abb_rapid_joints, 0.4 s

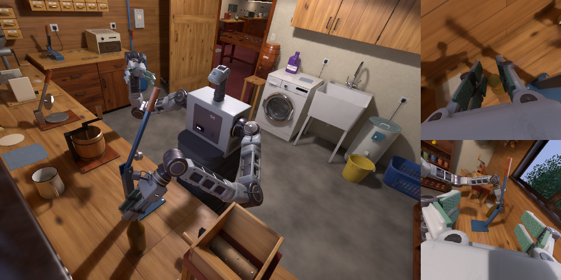R joints 37 50 28 130 -61 84 -15, 359 -251 477, 39 90 -19, 91 -34 23, 112. L joints 65 35 -35 94 -129 85 17, 747 205 259, 68 -22 -70, -31 -95 0, 29. Torso joints 235. Camera 948 634 908, -66 -46 -59, -64 76 12
T_ROB_R: MoveAbsJ [37.3,50.0,27.7,129.5,-60.6,84.3,-14.9], vmax, fine, tool0;
T_ROB_R: g_MoveTo 111.9;
T_ROB_L: MoveAbsJ [64.9,35.0,-35.5,93.5,-128.9,85.0,17.3], vmax, fine, tool0;
T_ROB_L: g_MoveTo 29.1;
Set_torso [235.1];

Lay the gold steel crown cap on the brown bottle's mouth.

T_ROB_L: MoveAbsJ [65.1,35.0,-35.5,93.5,-128.8,85.1,17.3], vmax, fine, tool0;
T_ROB_L: g_MoveTo 52.3;
